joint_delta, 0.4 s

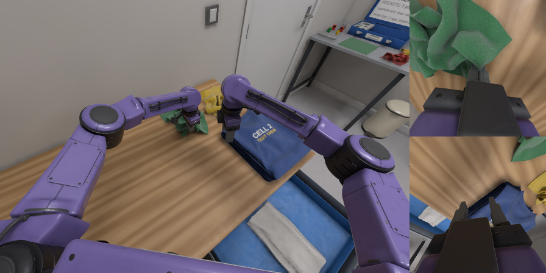R joints 83 16 99 78 -59 -117 -5, 543 -21 983, 0 0 -100, 97 25 0, 51. L joints 90 15 63 52 -56 -80 10, 651 156 862, 8 7 -99, -75 -65 -11, 7. Torso joints 779. Base. Head 8 52. Camera 124 10 1488, 61 9 -79, 14 -99 0

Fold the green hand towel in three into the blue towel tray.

R499500500500499501500500 L561608508673514470556499 B500500500
